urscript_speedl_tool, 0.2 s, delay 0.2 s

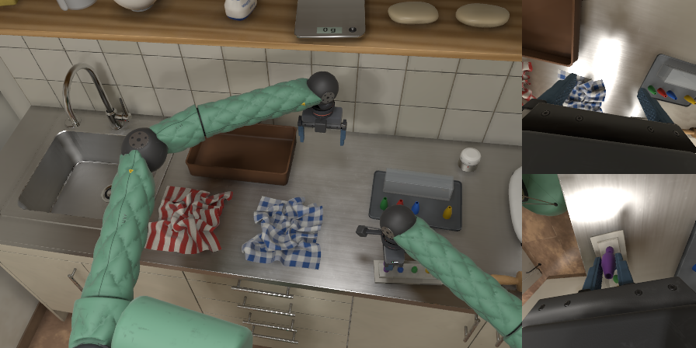R 237 1277 654, 0 100 0, 7 0 100, 24. L 77 1133 1000, 0 100 0, 98 0 -20, 110. Base. Camera 1351, -8 79 61, 100 10 0

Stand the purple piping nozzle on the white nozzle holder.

speedl(in_tool([-0.002, 0.001, 0.065, 0.01, 0.01, 0.00]), a=5) # right
rq_move(168) # right
speedl(in_tool([0.000, 0.000, 0.000, 0.00, 0.00, 0.00]), a=5) # left
rq_move(0) # left
set_base([0.000, 0.000, 0.00])
